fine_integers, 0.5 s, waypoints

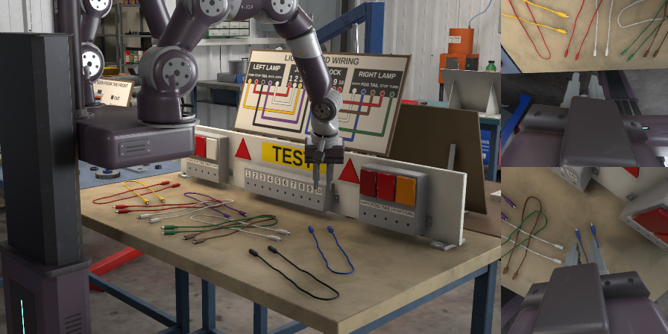R 488 -253 138, 26 24 -94, 67 -74 -1, 21. L 303 209 266, -18 4 -98, -25 -97 0, 21. Base. Camera -748 -1298 530, 67 71 -21, 73 -69 0
48792,-25330,13815,-27639,-10712,-5014,2115,30332,20931,26616,-30847,3984,2806,2090,0,0,0

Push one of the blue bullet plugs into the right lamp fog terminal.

52556,-25219,8025,-26467,-12230,-5657,2115,30321,20913,26615,-30837,3982,2837,2090,0,1,-3
